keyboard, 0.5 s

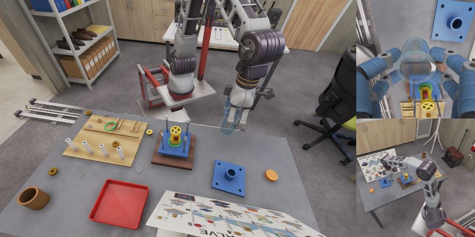R 203 411 385, 0 100 0, -16 0 -99, 39, tips 19 -27 146, 18 27 146, -18 28 146, -18 -28 146. Base. Camera 1422, 3 73 68, 100 -4 0

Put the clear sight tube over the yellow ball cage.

> a135 r35 s1 x15
